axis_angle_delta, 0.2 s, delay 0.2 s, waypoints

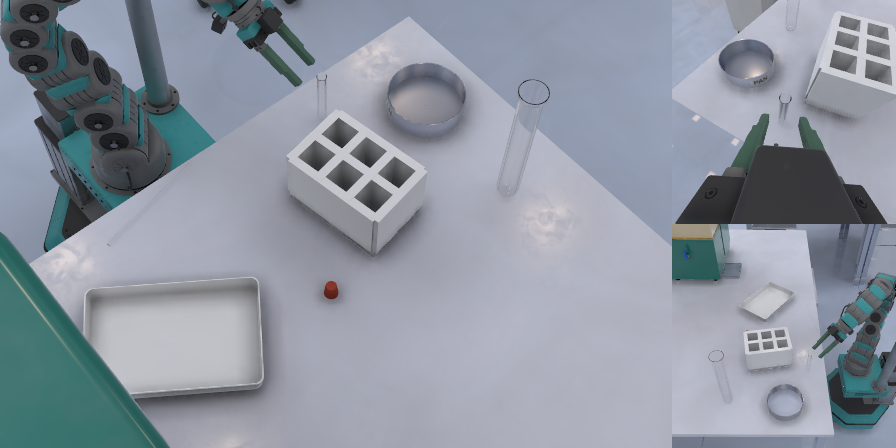R 368 248 884, 64 29 -71, 42 -91 0, 44. Camera 1335 -492 2391, -38 33 -86, 64 77 1

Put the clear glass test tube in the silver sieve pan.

position: 4.1 1.8 -4.7; rotation: 0.82 -0.54 0.19 0.3; gripper: 3.8
